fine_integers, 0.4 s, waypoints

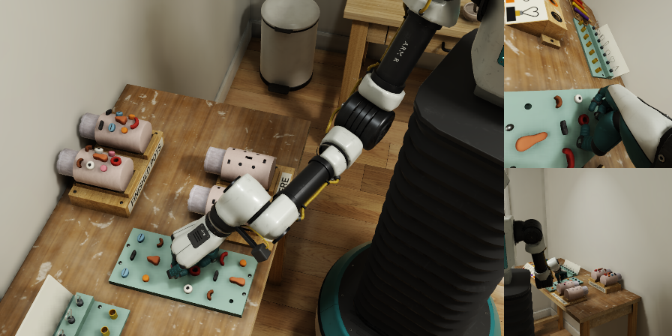R 543 -360 22, -2 -16 -99, 93 -38 5, 15, tips 18 26 107, 18 68 108, 6 44 74, -10 40 66, -21 39 60. Base. Camera 948 94 1107, -50 -38 -78, -61 79 1
54298,-35994,2228,24991,16768,-1593,1548,1757,2554,10655,1752,6829,10787,623,4374,7424,-1011,3993,6638,-2103,3899,5951,0,0,0

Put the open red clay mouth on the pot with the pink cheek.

54099,-36073,1032,24988,16776,-1595,1513,1751,2536,10656,1754,6834,10783,622,4375,7435,-1018,3976,6545,-2074,3887,5956,4,2,0
